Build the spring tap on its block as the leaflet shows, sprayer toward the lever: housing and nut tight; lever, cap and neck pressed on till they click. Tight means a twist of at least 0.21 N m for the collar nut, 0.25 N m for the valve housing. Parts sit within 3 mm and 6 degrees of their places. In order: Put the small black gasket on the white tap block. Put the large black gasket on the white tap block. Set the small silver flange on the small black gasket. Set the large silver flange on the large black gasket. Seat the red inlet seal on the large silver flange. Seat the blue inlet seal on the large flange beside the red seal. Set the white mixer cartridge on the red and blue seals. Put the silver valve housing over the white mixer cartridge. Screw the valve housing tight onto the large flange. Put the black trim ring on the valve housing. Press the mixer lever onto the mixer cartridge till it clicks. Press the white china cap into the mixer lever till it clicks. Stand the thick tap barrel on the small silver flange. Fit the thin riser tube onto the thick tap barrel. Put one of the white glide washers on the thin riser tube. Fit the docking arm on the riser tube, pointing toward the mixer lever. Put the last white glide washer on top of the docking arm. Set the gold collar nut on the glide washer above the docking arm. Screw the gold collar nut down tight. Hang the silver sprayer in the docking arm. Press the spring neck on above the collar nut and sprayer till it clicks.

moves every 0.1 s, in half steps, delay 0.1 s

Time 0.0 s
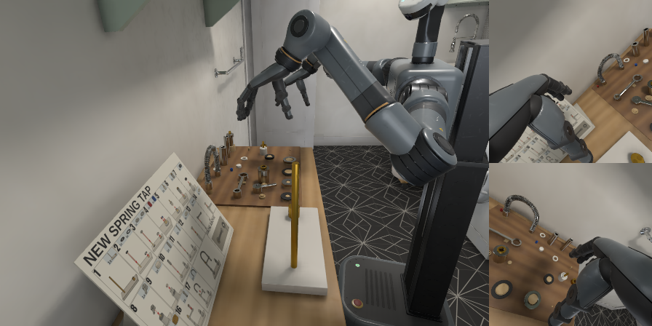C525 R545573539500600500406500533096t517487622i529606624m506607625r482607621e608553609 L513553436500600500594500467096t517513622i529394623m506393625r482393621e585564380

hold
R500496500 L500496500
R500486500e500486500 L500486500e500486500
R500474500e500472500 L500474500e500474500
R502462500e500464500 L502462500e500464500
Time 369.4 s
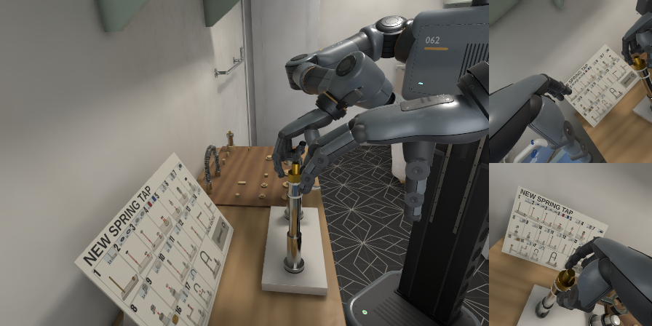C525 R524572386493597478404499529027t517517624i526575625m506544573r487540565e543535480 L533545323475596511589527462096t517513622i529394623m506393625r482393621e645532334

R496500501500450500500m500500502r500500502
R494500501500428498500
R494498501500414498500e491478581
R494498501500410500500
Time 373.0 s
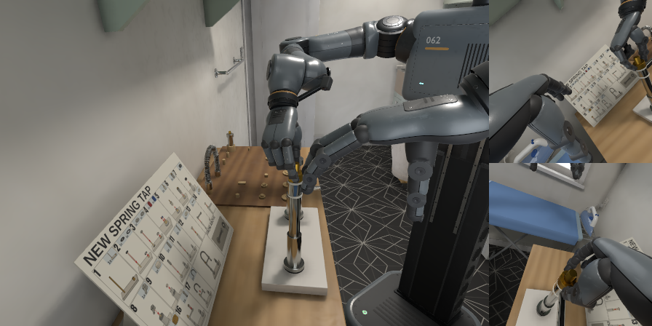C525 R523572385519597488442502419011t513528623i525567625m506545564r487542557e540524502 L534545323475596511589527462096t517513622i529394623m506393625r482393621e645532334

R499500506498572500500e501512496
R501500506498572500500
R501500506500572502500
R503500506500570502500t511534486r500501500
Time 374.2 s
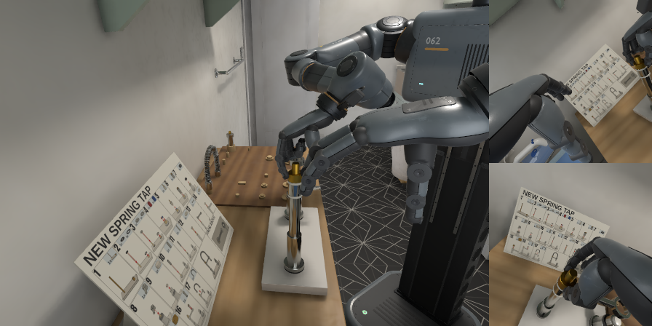C525 R525572385492597478405499530011t512528622i525566625m506545563r486543557e542532480 L533545322475596511589527462096t517513622i529394623m506393625r482393621e645532334

hold
Rt511525491i498474489
Rt503508499i499492498
Rt500499500i500501500
R501500506t500499500i500501500
Rt500499500i500502500
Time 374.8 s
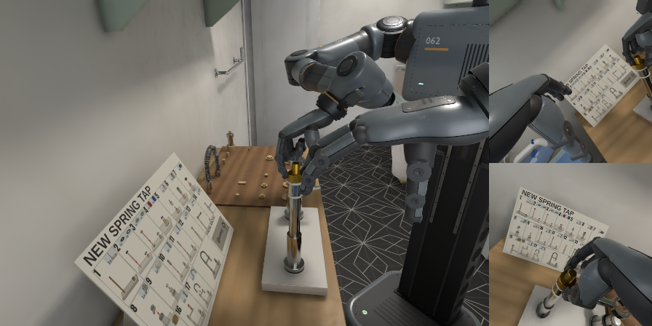C525 R524572386492597478405499531015t512526623i525568625m506545563r486543557e542532480 L533545323475596511589527462096t517513622i529394623m506393625r482393621e645532334

Rt500499500i500502500
Rt501493500i500506500m500499502r500499502
Rt503490500i500507500m500500506r500499505
Rt504493501i501505500m500500506r500499505 L502500500
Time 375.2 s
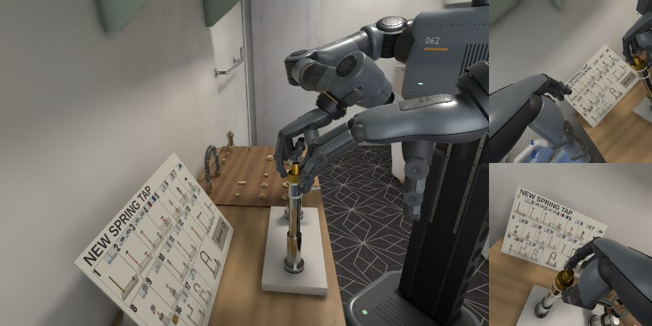C525 R524572386492597478405499531020t512522623i526572625m506544564r486543557e543532480 L533545323476596511589527462096t517513622i529394623m506393625r482393621e645532334

Ri500502500m500500506r500499505
R500500500500494500500m500500505r500499505
R498500500500478500500t501501500m500499505r500499504
R496500503500458498500r500499503 L498500500
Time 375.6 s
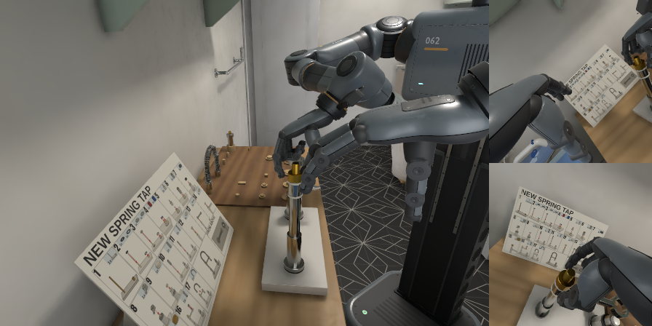C525 R525572386493597478404499527027t516517624i526575625m506544572r487541564e542532482 L534545323475596511589527462096t517513622i529394623m506393625r482393621e645532334

R494498503500434498500m500500502e489480569
R492498502500418500500t501500500
R492500502500410500500r500500501
R494500499500408498500
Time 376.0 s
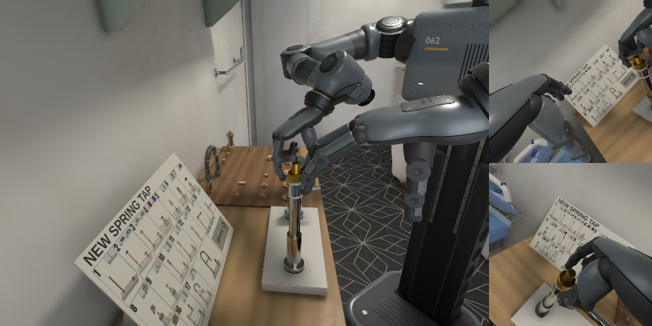C525 R524572386506598479403500475026t517518624i526575625m506544575r487540566e540528497 L533545323475596511589527462096t517513622i529394623m506393625r482393621e645532334

R495498497498408498500e500474545
R495500495498414498500
R495498495498432500500
R495496497498452500500t500503500i500496500
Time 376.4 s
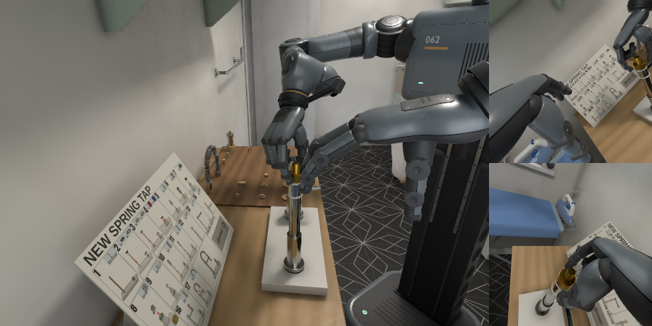C525 R523573386519597488439502421026t517518624i526575625m506544575r487540567e540523502 L533545323476596511589527462096t517513622i529394623m506393625r482393621e645532334

R498496498498474498500t500505500i500494500
hold
R502500500500500500500t500505500i500494500
Rt500504500i500494500
